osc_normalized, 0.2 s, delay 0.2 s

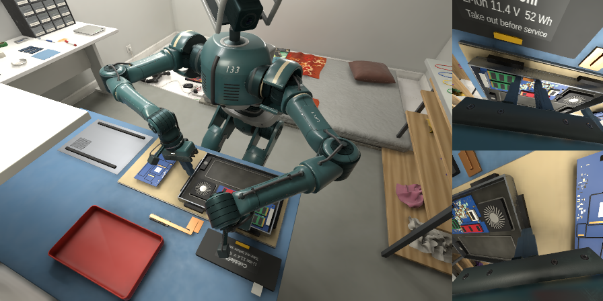R 392 86 36, -8 32 -94, 23 -92 -33, 0. L 430 305 43, -44 -11 -89, 25 -97 0, 28. Base. Camera 689 463 637, -55 -41 -73, -61 80 0

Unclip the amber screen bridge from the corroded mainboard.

[0.000, 0.000, 0.000, 0.000, 0.000, 0.000, 0.99, -0.003, -0.001, 0.001, 0.000, 0.000, 0.000, 0.49, 0.000, 0.000, 0.000]
